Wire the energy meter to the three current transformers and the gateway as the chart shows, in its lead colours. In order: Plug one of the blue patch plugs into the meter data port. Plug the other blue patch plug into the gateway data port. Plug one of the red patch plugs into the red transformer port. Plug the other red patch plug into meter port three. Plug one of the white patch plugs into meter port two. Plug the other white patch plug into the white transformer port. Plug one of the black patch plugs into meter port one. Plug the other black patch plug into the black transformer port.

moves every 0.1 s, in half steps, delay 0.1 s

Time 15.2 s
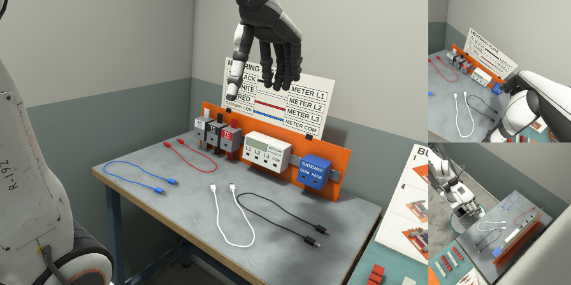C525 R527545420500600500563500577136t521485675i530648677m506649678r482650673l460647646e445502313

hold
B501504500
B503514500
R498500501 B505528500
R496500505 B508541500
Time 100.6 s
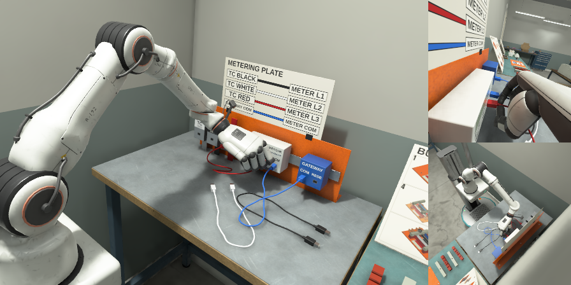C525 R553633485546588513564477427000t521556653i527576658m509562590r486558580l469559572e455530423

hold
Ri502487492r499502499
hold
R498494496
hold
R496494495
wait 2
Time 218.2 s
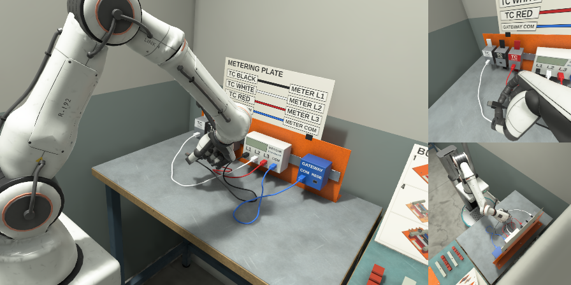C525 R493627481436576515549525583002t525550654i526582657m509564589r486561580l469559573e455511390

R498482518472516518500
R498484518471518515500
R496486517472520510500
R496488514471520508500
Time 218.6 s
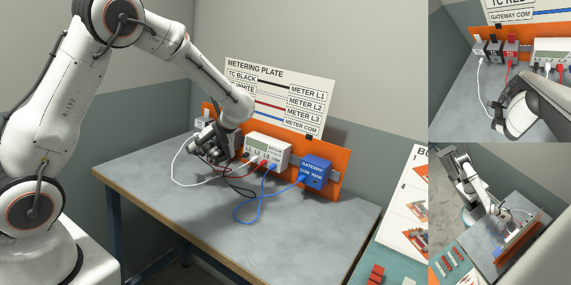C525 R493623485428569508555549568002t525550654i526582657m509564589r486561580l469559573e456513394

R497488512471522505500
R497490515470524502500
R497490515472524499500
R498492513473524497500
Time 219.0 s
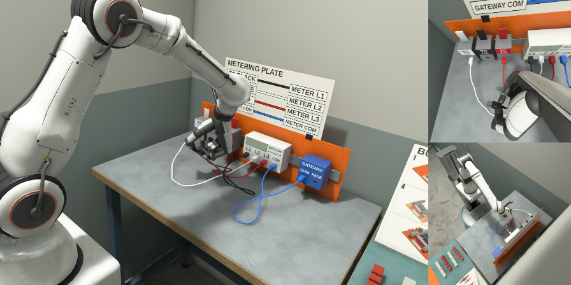C525 R492621488427569506563563544002t525550654i526582657m509564589r486561580l469559573e454513398

R497492512474524495500
R496494514475526491500
R497494512476526489500
R497494512477528488500
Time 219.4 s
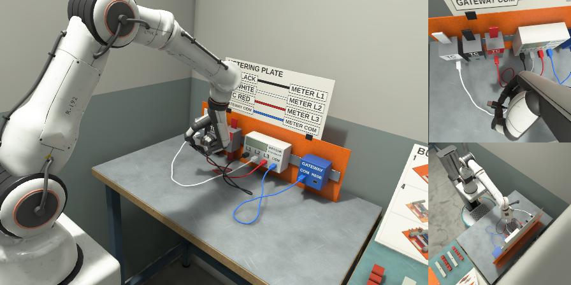C525 R492621491432573506573566518002t525550654i526582657m509564589r486561580l469559573e451514401

R497496512481528485500
R496496514482528484500
R494496513483526482500
R496498514484526480500
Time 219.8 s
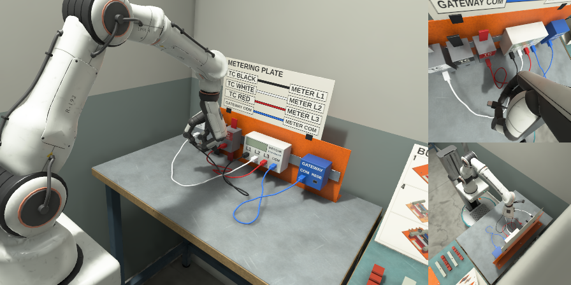C525 R492620495443581509581558492002t525550654i526582657m509564589r486561580l469559573e448514404

R496500514487528480500
R496502514488528478500
R497500515490526475500
R496500517493524474500
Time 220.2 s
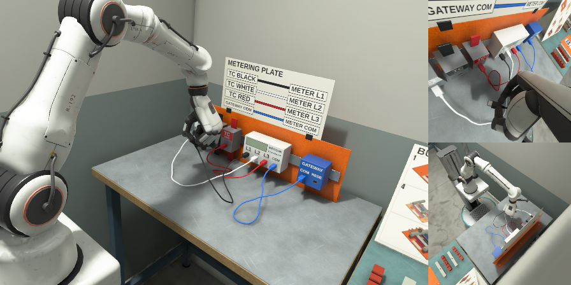C525 R492621498459591512585542469002t525550654i526582657m509564589r486561580l469559573e444515408

R496504517495524475500
R496506517496526473500
R498506518498524470500
R500506519501522469500
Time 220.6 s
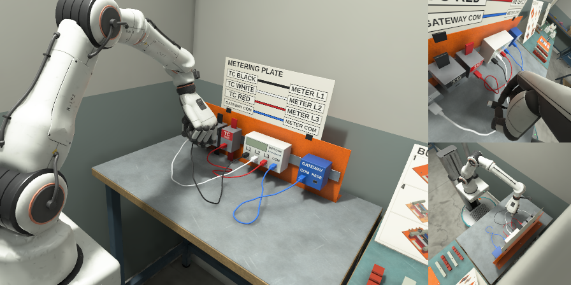C525 R493622503481597514584524451002t525550654i526582657m509564589r486561580l469559573e440517413

R499510521502522471500
R501514524505522470500
R502518530506520468500
R508522536508518469500
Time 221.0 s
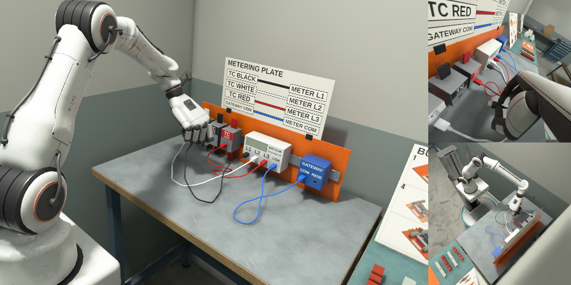C525 R495625508507598518578506437002t525550654i526582657m509564589r486561580l469559573e437521420

R513526542511516472500
R518530545512514477500
R518524538510508485500
R519516526504504493500
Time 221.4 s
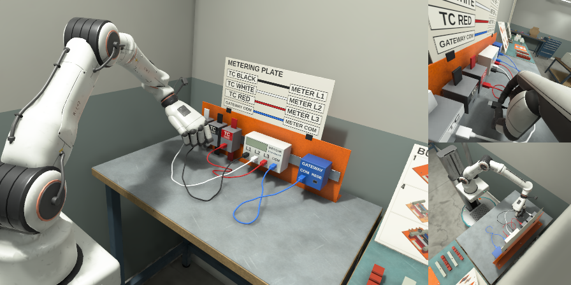C525 R499631518528593523570497429002t525550654i526582657m509564589r486561580l469559573e435530430

R512504510
R504500501503500499500t502511496i502489495r500500499l500501499
R499498497i502490495m500500499
Rt501507497i501493497
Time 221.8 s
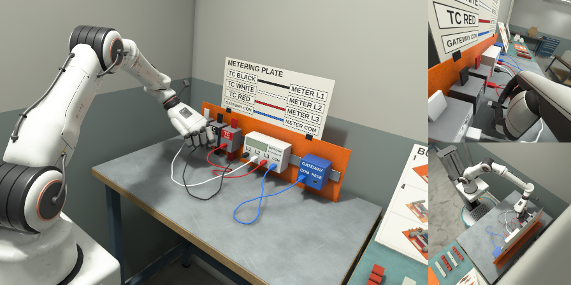C525 R501632521530592524569497428002t525550655i526582657m509564589r486561580l469560572e436535434

R501498498t501505498i501494497
R506496506502498501500
R512494518504498501500
R514496519
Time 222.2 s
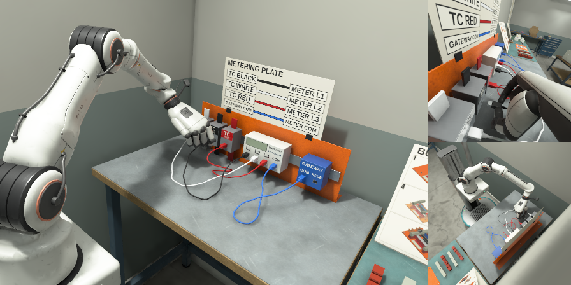C525 R501632523529592525570497428002t525550655i526582657m509564588r486561579l469560572e436535434

R511498512503500499500
R507496507
R507496504
R506500502
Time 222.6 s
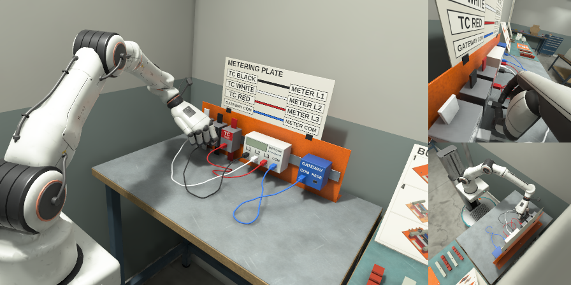C525 R504632526529592526570498428002t525550655i526582657m509564588r486561579l469560572e437537435

R504502501t501506497
Rt501508497i501492496
Rt502509496i502490495
Rt502510496i502489495
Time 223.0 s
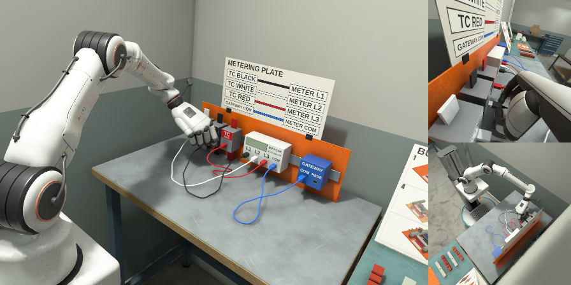C525 R504633526530592527570498428002t524550654i525583657m509564588r486561579l469560572e437537435

Rt502511495i502488494
hold
R503498499t503511495
R504500498
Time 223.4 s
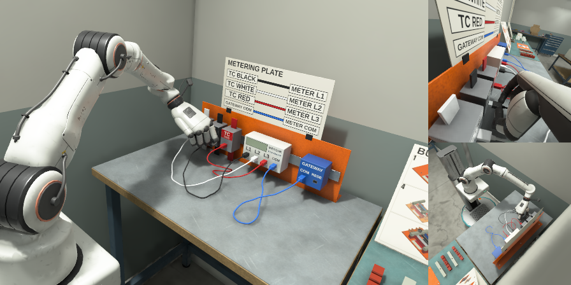C525 R504633526530592527570498428002t524551654i525582657m509564588r486561579l469560572e437537435

hold
R506500499
Rt502510496
Rt502511495
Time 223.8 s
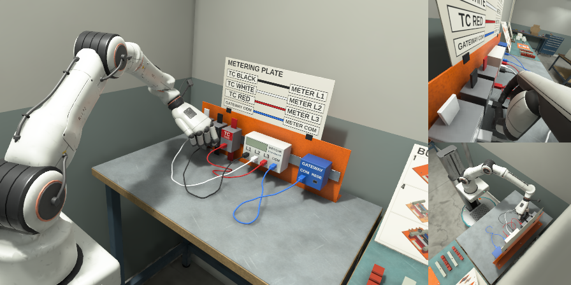C525 R504633526530592527570498428002t524550654i526582657m509564588r486561579l469560572e437538436

hold
hold
R503496499
R502494501
R502494504
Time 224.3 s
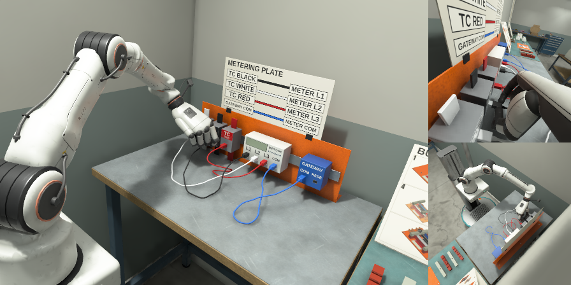C525 R504633526530592527570498428002t524550654i525582657m509564588r486561579l469560572e437538436

R506494506
R507496507
R509496508
hold
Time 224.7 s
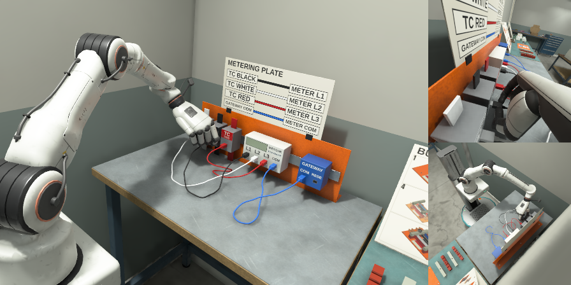C525 R505633527530592526570498428001t523551654i525582657m509564588r486561579l469560572e438539436

hold
hold
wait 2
R499498497t502505498i501494497
R497500493t501500500i500499500
